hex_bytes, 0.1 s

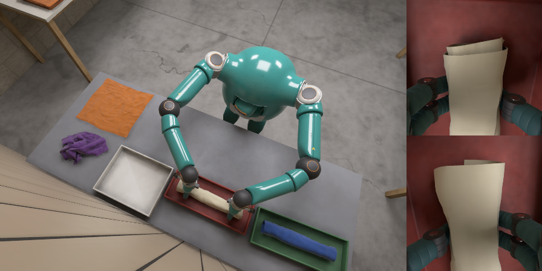R -42 1080 197, -2 100 -6, 41 7 91, 34, tips 0 -26 145, 12 26 147, -12 26 146. L 164 1082 104, -3 100 -6, -43 -7 -90, 34, tips 0 26 145, 12 -26 147, -12 -26 146. Base. Camera 1116, 2 91 42, 100 -2 0

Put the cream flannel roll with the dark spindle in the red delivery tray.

8047FB80F800800800D89800800800800800800800800800801800806800800800D85800800800800800800800800800800800800
